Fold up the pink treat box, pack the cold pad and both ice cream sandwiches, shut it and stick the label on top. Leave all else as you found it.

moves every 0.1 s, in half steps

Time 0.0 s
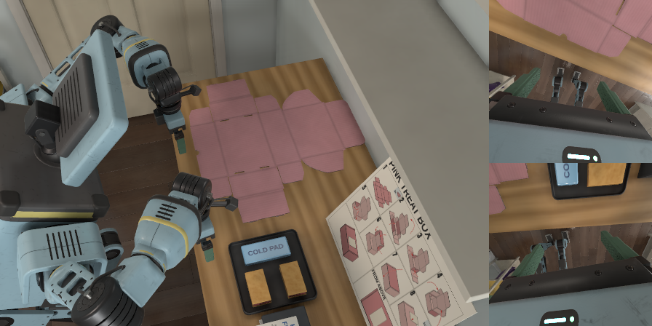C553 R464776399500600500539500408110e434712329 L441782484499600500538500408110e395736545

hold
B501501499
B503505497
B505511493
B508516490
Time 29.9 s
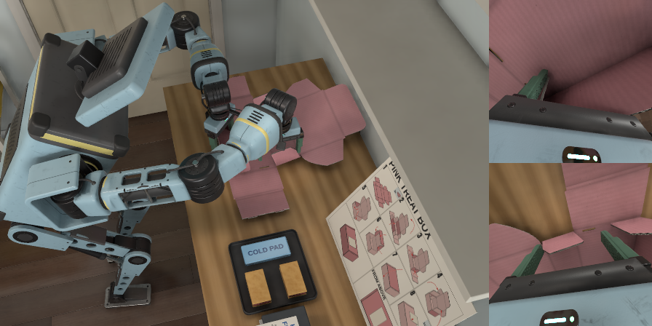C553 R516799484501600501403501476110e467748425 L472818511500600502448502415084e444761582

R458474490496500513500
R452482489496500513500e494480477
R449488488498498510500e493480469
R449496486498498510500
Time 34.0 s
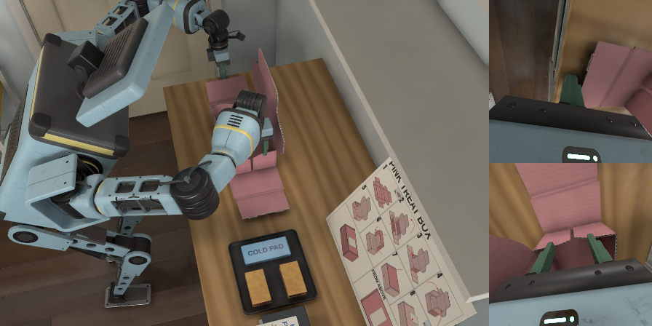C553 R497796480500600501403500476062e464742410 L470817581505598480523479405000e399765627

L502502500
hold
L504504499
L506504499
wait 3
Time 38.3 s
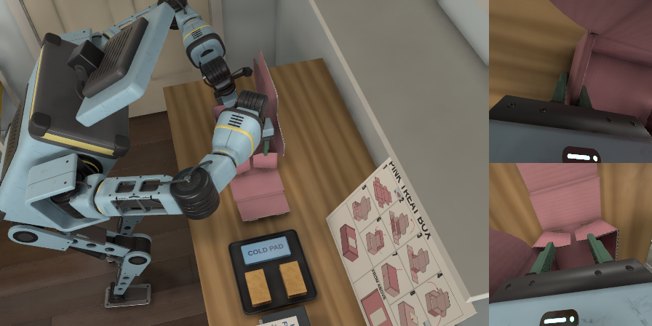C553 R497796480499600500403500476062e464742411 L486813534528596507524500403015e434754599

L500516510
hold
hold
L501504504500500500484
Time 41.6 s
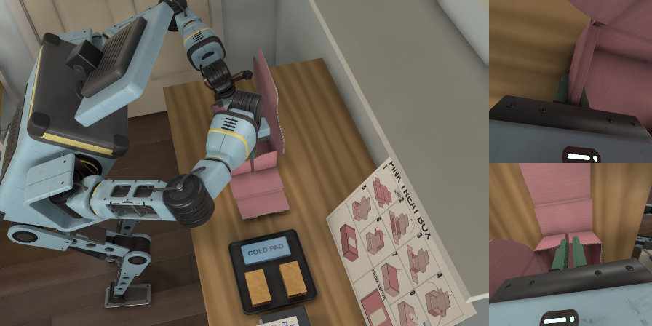C553 R495789471500600500407500462003e462740404 L485816535527596506524500403009e434757599

R519506416500434502500
R524510417500430500500
R523514430506430499500e478520439
R524518444510432498500e477520443
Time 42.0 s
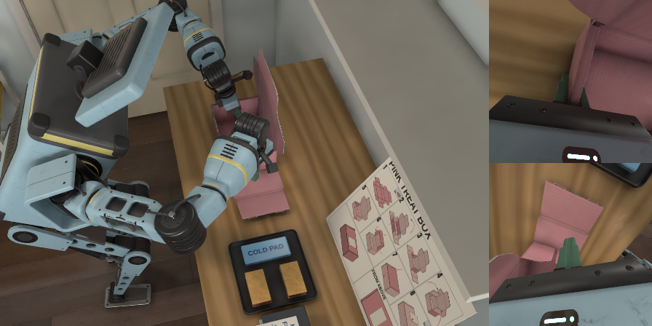C553 R499791454501600504439504421000e458744389 L485816535527596506524500403010e434757599

R526520447512434498500
R529522449512434498500
R528526447514432498500
R527528449514432498500
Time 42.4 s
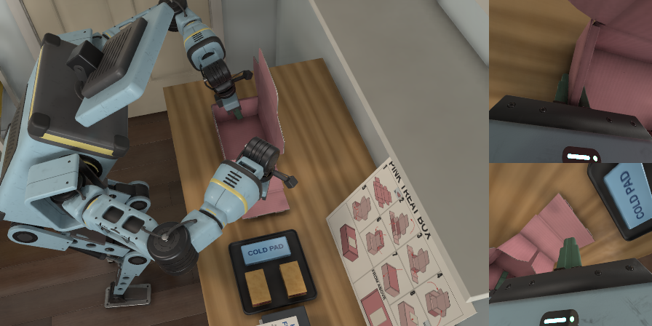C553 R503794444501599513478513403000e454750379 L485816535527596506524500403009e434757599

R523530456514432498500
R521534464512436498500 L504544501501500496500
R517554469506458499500
R516574475502482500500e494528489
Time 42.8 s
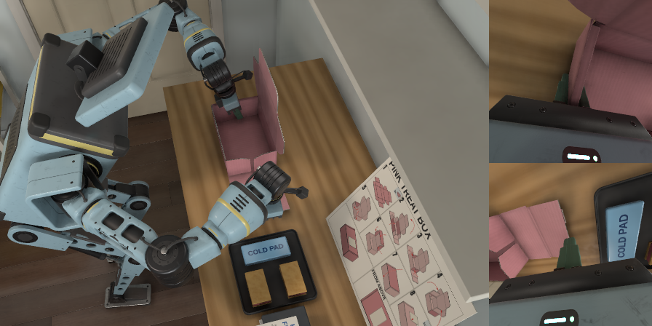C553 R507804435496598520522521405000e451757375 L485816535527596506524500403010e434757599

R512576486e497520494
R506562497e500518498
R502536502
R502516500
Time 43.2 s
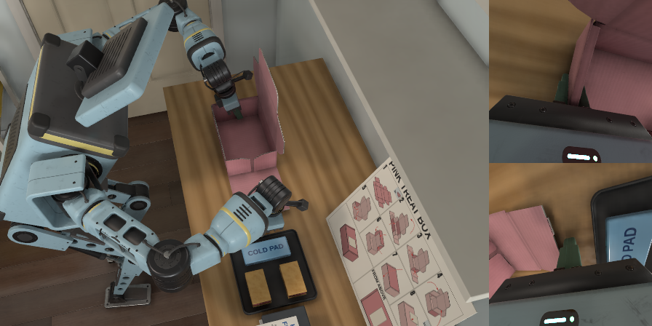C553 R508815433496598520523521405000e451761374 L485816535526596507524500403010e434757599

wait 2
R504502501
R504502501500500502500
R504502510509500503500
R502500526523500507500
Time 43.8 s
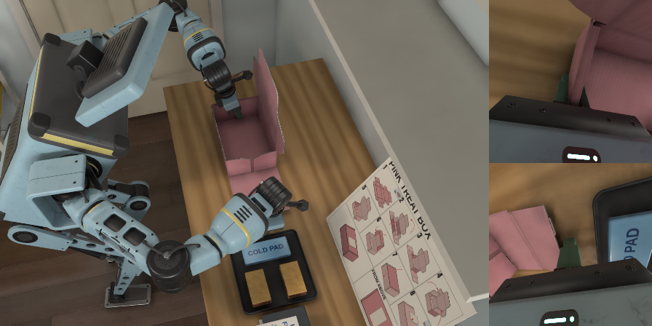C553 R508814434495597523523523405000e451762373 L485816535526596506524500403009e434757599

R498488537532500509500
R496470537536500509500
R492456552538500508500
R487452575538500510500
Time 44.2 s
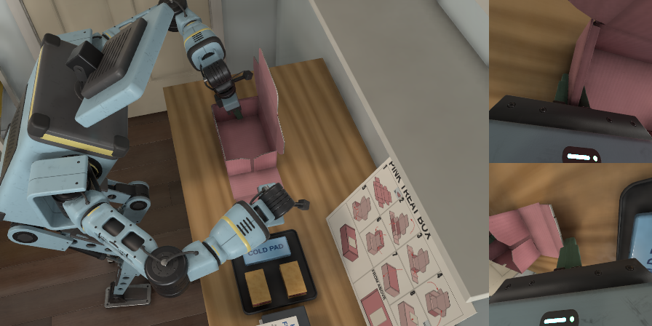C553 R506806443489586550520551416000e450764372 L485816535526596507524500403010e434757599

R487478571530500510500
R491520548519500505500
R495548533510498502500
R498558525e503520506
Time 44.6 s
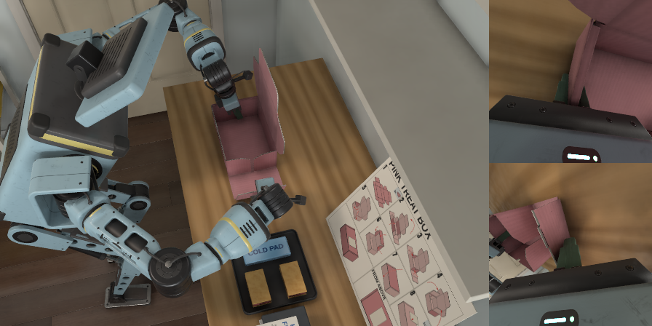C553 R504810453487579560519561423000e450769373 L485816535526596507524500403010e434757599

R500540516502500502500
R500518512504500501500
R500494514507500503540
R502470512507500503540
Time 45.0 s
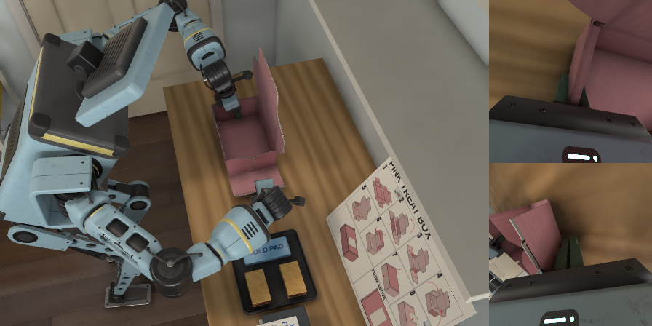C553 R503811455486577563518564426010e451770374 L485816535526596506524500403009e434757599

R503460522508500497540
R505460544510500486540
R505462560509500478538
R506462566508500474500
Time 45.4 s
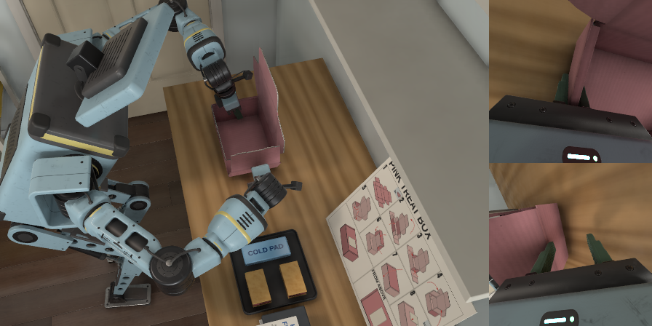C553 R503802464494574567526566430068e451769374 L485816535527596506524499403009e434757599

R510464565506500473500e510484513
R513470561504500473500e513478516
R509480555497502478500
R500490553484506486500
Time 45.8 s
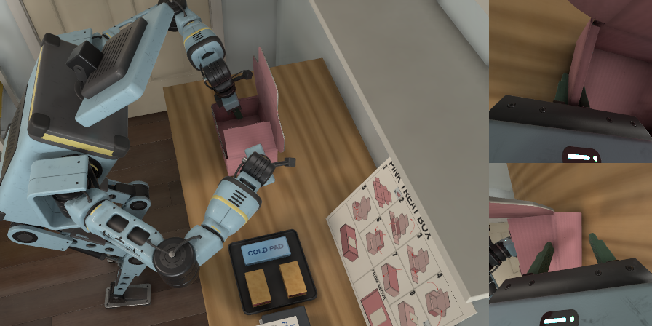C553 R504796474507573568536562430068e454764377 L485816535527596505524499403009e433757600

R492496554474508492500 L506542501
R490506552469510495500
R492512540465512493500
R494518527462512492500
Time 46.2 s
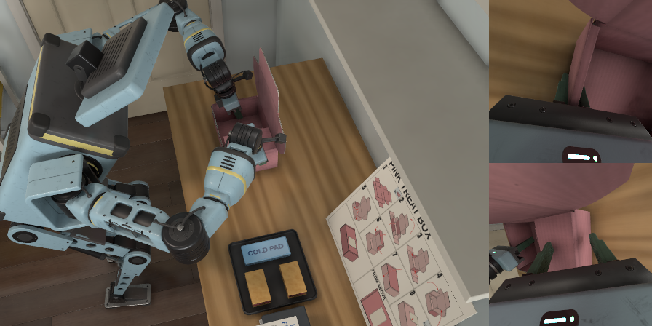C553 R501795485517587547533540415070e460756388 L485816535526596507524500403010e434757599

R497522517462512492496
R501526506462512492500e515460558
R502530498462512492488
R503534493464512491500
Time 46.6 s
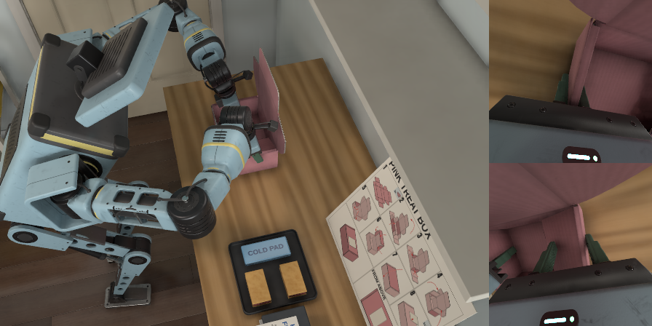C553 R500800486526595520527513405055e463747401 L485816535526596507524500403009e434757599

R504536489471510494485
R506534485481506497500
R506534485490502500490
R508534485496500501485
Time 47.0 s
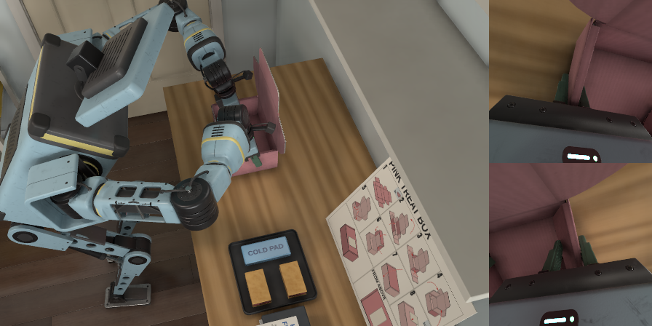C553 R500806484529595507523501403032e464747406 L485816535526596507524500403009e434757599

R508532485500500500483
R507534483
R507538483496502501490
R508538485492502501490
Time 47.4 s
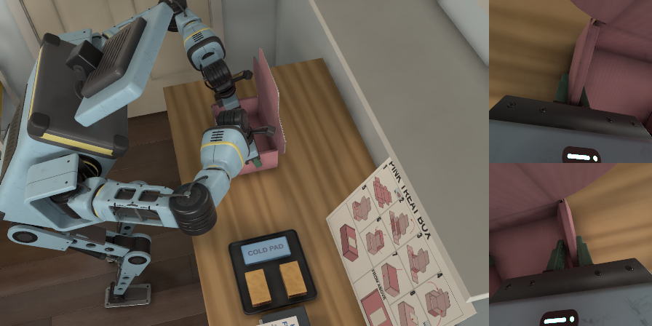C553 R501807483530595511524504403022e464748403 L485816535526596506524500403009e434757599

R508544485492502503490
R506556487492502503490
R506568487
R506580487490502504500
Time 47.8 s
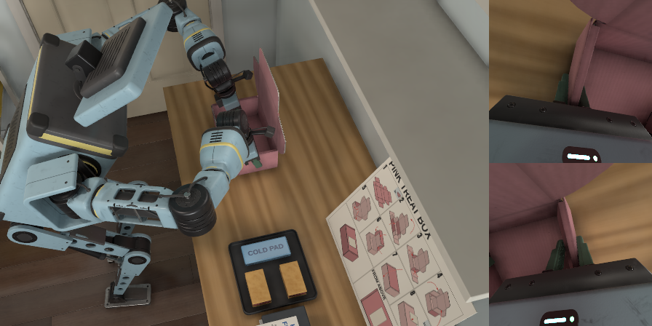C553 R501808483531594511524504403025e464749403 L485816535526596506524500403009e434757599

R506582485491502505490
R508570485491502505475
hold
hold
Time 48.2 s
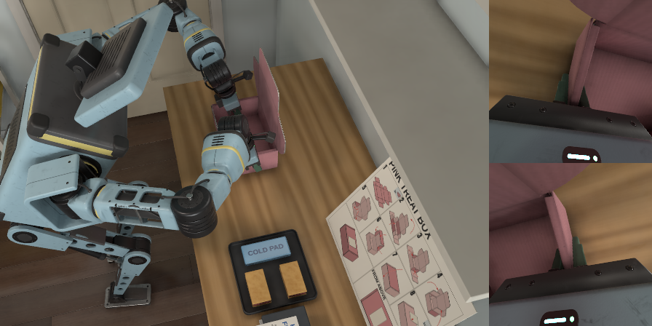C553 R501812481530595509523501403010e464751403 L485816535526596507524500403009e434757599

hold
hold
hold
R506522499498502502519 L506520501501500496519
R506504499 L504500501
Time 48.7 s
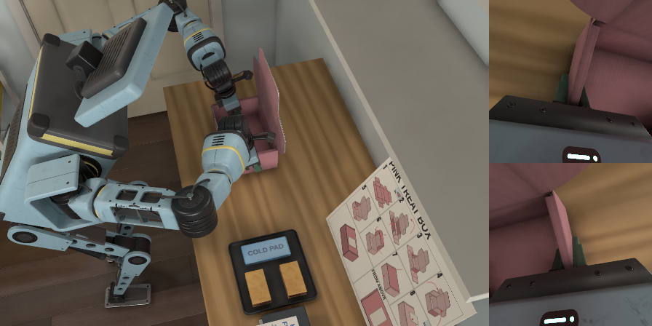C553 R501813481530595508524501403009e464751403 L485816535526596507524500403010e434757599

R506488499e499484504 L506486501e497500505
R504468499498500502500 L504470501499500496500e496476501
R496442501494498515500 L496442499496500511500
R490418500492498530500 L491416495494500525500
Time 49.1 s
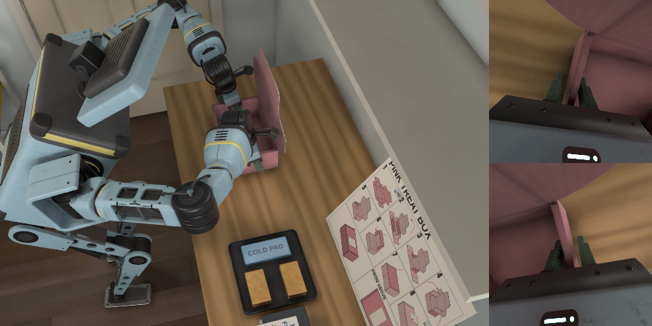C553 R502808481527596507523500403028e464747405 L486812536525597507525500403028e433752599

R486410498492498538500 L487410494491502536500
R486416488492500538500 L486418498487502536500
R492442449493500523500 L487440520479500519500
R502466407497500509540 L493462544472500502471
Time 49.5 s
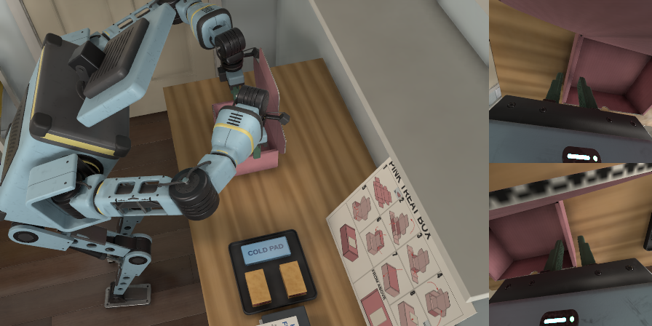C553 R499789476501600501525501403028e463741407 L483792537502600495524495403028e433747598

R506484384498500502540e472494411 L494474554469500493500
R510490383500500500540 L498474551466500491500
R512498385500500500528 L506474550466500491500
R514506384 L513472547467500493500
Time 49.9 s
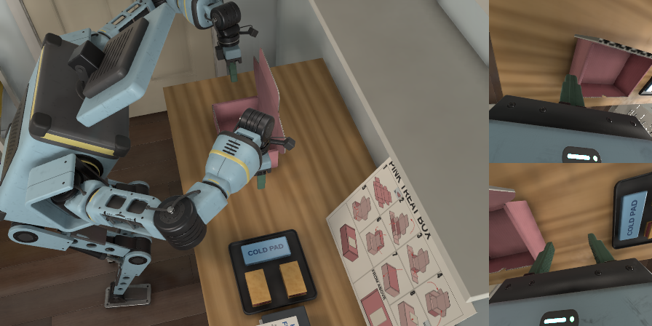C553 R501786451501600501525501403071e456741388 L483786548508595471523470408000e421752612

R516510384 L524468539467502493500
R516514384e462516435 L534466535466502491500
R516518384498502502500e463512445 L542464534466500491500
R515520390 L543464532469500493500
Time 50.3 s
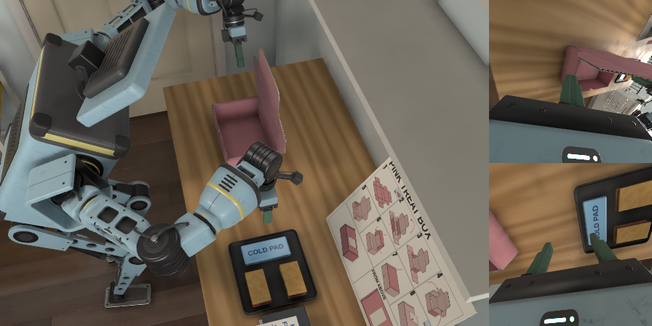C553 R504788428501600501525501403072e448745373 L488779555512586450521449417000e416756616

R514518407 L539470526473500494500e500502500
R509514430 L529476520479500495500e504502497
R504508463 L516488512489500496500
hold
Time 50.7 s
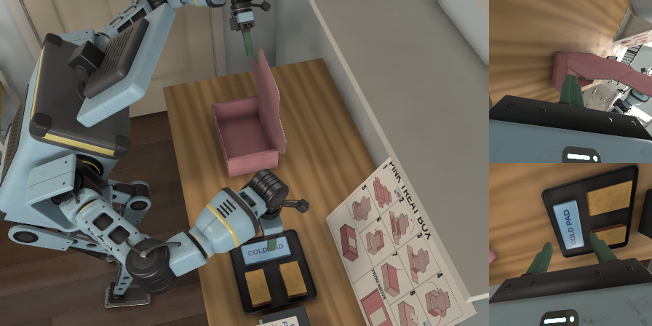C553 R507792410500600501524501403072e443748367 L496773561516574435518433428000e417757616

hold
L500500500
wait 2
L500500500
L498498498
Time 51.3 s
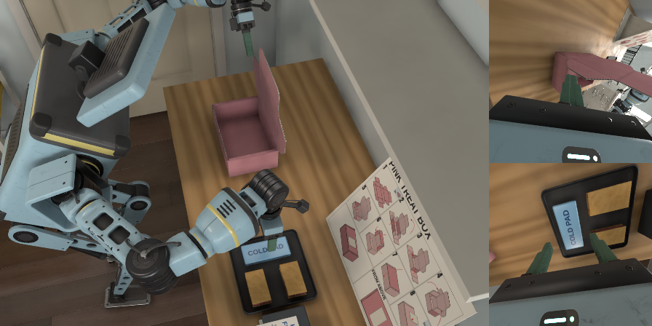C553 R507792410500600500524500403072e443748367 L496773561516574435518433428000e417757616

hold
hold
hold
R500526500500500500497
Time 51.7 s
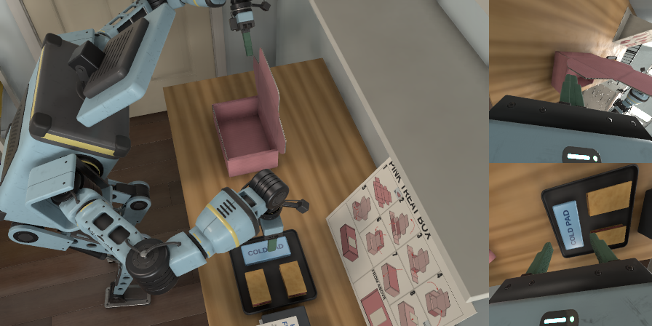C553 R507792410501600500524500403072e443748367 L496773560516574435518433428000e417757616

R498550500
R498566500500498500497
R498568500500498500497
R498566500
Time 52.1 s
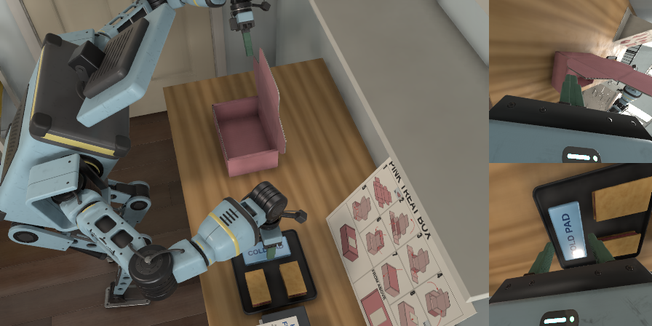C553 R506806410500600500525500403066e443753366 L496773560516574435518433428000e417757616

R498558500
R500540500
R500522500500500500497
R500508502
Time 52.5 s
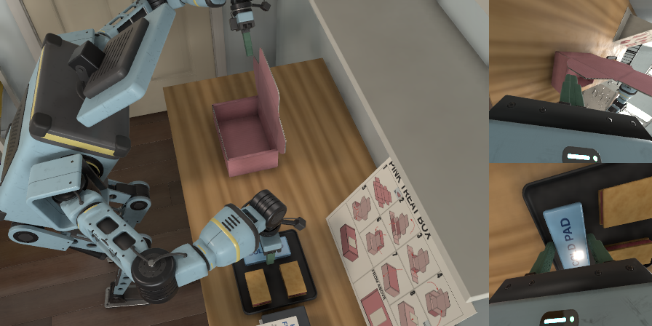C553 R506814410500600500525500403063e444756366 L496773560516574435518433428000e417757616

R498502502500500500497
R500500502
R500500502502500500497
hold
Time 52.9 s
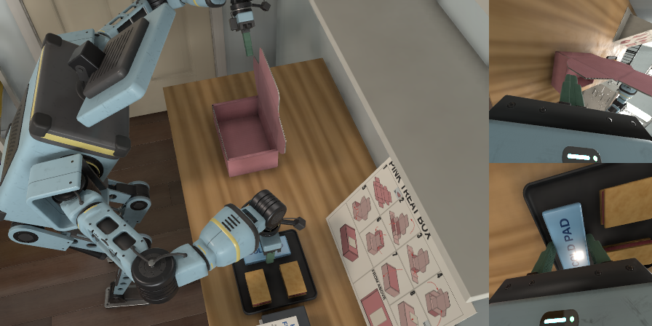C553 R506814411500600501525500403058e444757366 L496773560516574435518433428000e417757616

R500500500500500500497
R500496500
R499474504
R499444508e501474504 Le502500500
R499412516e504458512
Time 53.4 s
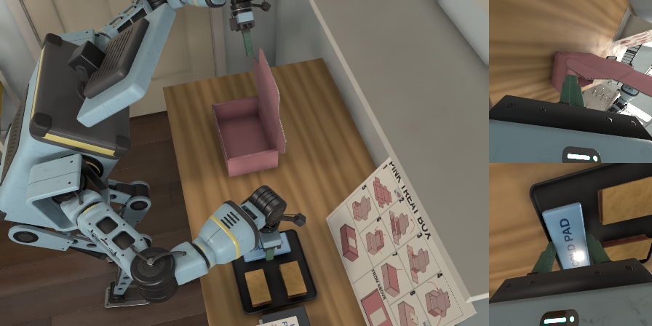C553 R506808411500600500525500403058e444754366 L496773560516575435518433428000e417757616

R498394529
R494406556
R490432580
R488458603
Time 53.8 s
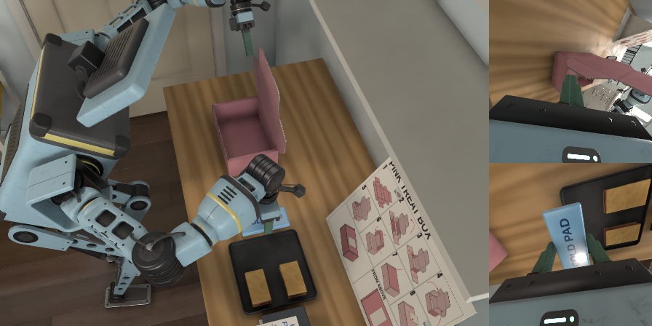C553 R505789423500600501525500403058e447746372 L496773560516575435518433428000e417757616

R486476620e540476565
R486488630e542478574
R486492630500500498500e539478579
R483498628e538482587
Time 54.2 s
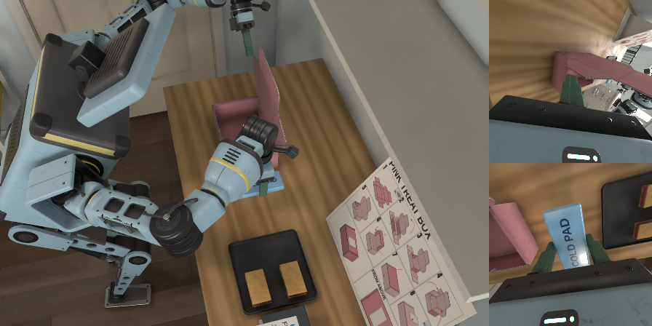C553 R501785450500600500525500403058e456741388 L496773561516575435518433428000e417757616

R481500628e535488592
R480502629e529492593
R477504627e524492600
R475506627e516494601
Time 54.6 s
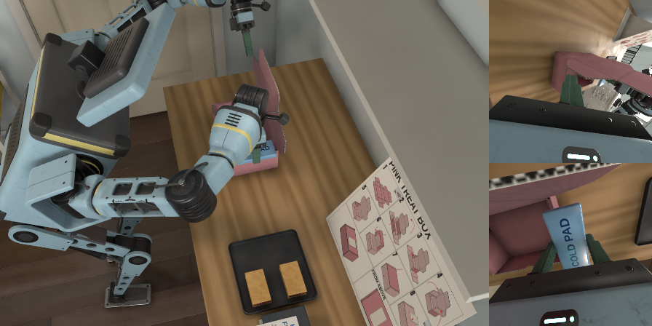C553 R497786478500600500525500403058e463738409 L496773560516575435518433428000e417757616

R475506627
R475504627
R477504623502500498500
R479504602
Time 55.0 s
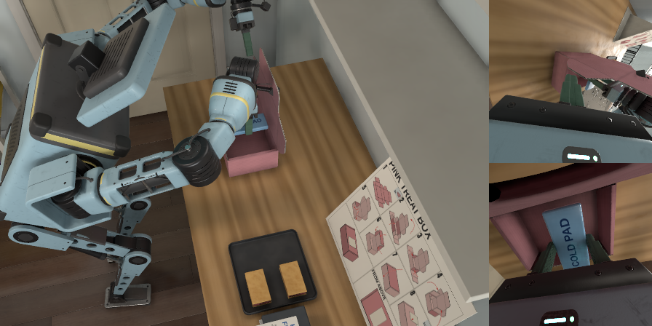C553 R491787506500600500525500403058e464739434 L496773560516575435518433428000e417757616

R485502575
R494500539
R498500512 L500500500
hold
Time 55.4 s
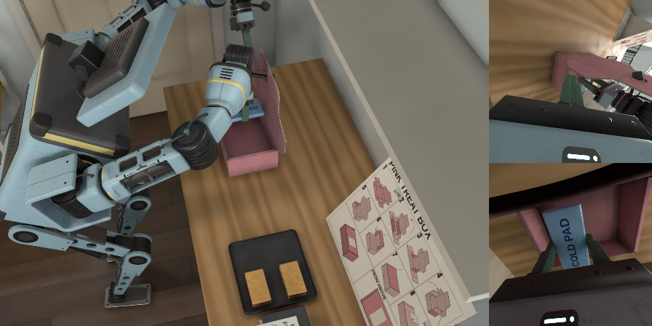C553 R489787516500600500525500403058e462740444 L496773561516574435518433428000e417757616

hold
R502526498
R502556500e507522495
R502578500e509532495
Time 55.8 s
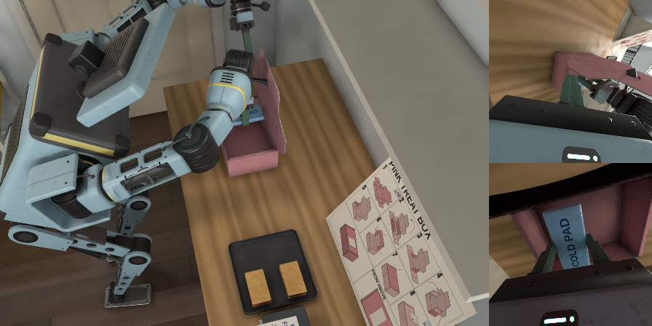C553 R489793516501600500525500403058e463742443 L496773561516574435518433428000e417757616

R500584500e509536495
R500578498
R500566500
R500544500
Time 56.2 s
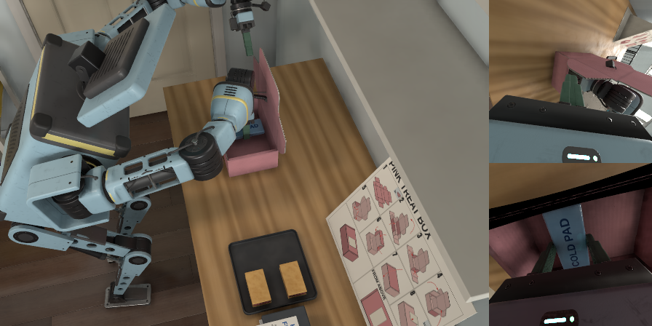C553 R490810516500600500524500403058e465750443 L496773561516574435518433428000e417757616

R498524500500498500512
hold
R500502500500500500500
hold
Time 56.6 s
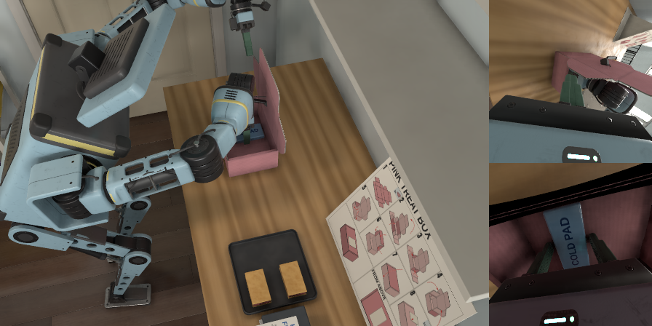C553 R490813516500600500525500403070e465752443 L496773561516574435518433428000e417757616

hold
hold
R500478500
R500454500
R502432500
